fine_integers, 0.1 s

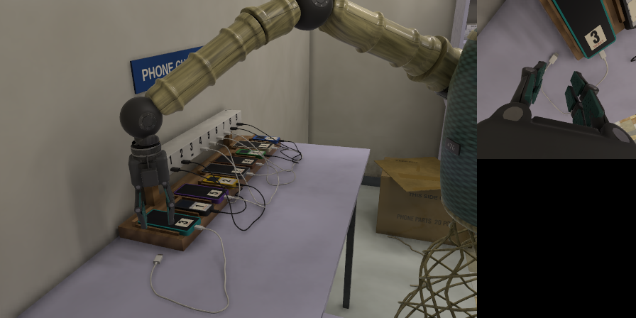R 913 89 932, -1 0 -100, -98 -21 1, 48. Base. Camera 714 853 1356, 1 -93 -36, -100 1 -5
91313,8890,93207,24454,-19705,-121,4763,0,0,0

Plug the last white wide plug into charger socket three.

92797,9882,88271,21773,-22698,-9,4764,0,0,0
